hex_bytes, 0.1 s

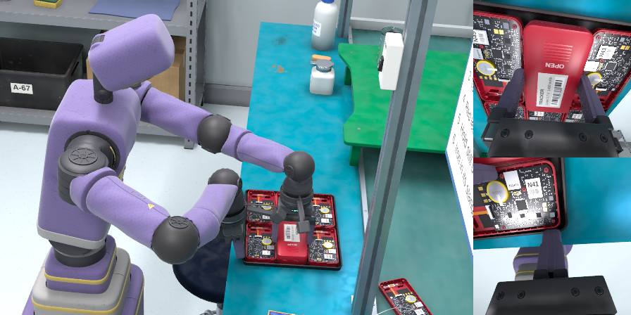R 64 1106 1250, 22 98 0, -4 0 -100, 0. L 175 1098 1294, 0 100 -7, -100 1 4, 63. Camera 1878, 3 57 82, 100 -5 0

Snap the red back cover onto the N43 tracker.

800800800800800800FFF800800800800800800387
